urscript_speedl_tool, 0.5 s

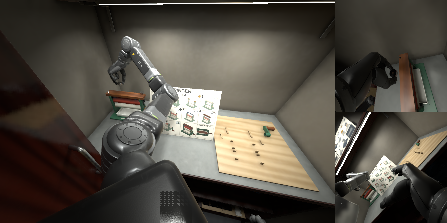R 196 408 -11, -68 -6 73, 73 -3 68, 96, tips 15 -12 123, 21 106 124, 4 106 125, -13 107 122, -28 104 102. L -291 314 623, -3 100 3, 98 3 19, 12, tips 15 -28 124, 15 -65 125, 6 -45 63, -10 -43 56, -22 -42 51. Base. Head 63 41. Camera 590, 0 66 75, 100 0 0

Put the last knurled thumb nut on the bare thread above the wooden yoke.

speedl(in_tool([0.000, -0.001, 0.000, 0.00, 0.00, 0.00]), a=5) # right
rq_move(0) # right
set_thumb([0.000, 0.000, 0.000]) # right
set_index([0.000, 0.000, 0.000]) # right
set_middle([0.000, 0.000, 0.000]) # right
set_ring([0.000, 0.000, 0.000]) # right
set_little([0.000, 0.000, 0.000]) # right
speedl(in_tool([0.050, -0.149, 0.046, -0.02, -0.07, -0.64]), a=5) # left
rq_move(255) # left
set_thumb([0.000, 0.000, 0.000]) # left
set_index([0.000, 0.000, 0.000]) # left
set_middle([0.000, 0.000, 0.000]) # left
set_ring([0.000, 0.000, 0.000]) # left
set_little([0.000, 0.000, 0.000]) # left
set_base([0.000, 0.000, 0.000])
set_head([0.00, 0.00])
